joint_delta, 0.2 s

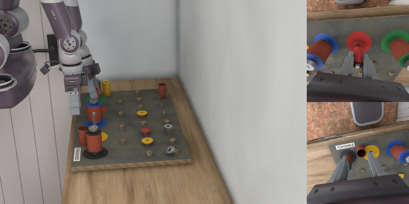R joints -4 -1 39 124 0 18 4, 300 -172 162, 0 0 -100, 0 100 0, 52. L joints -15 8 54 111 1 -6 0, 354 113 92, 24 -6 -97, 24 97 0, 25. Torso joints 797. Base. Camera 428 -1650 798, 8 92 -39, 100 -10 -2

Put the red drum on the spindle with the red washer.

L500523515484496476504494 B500500500
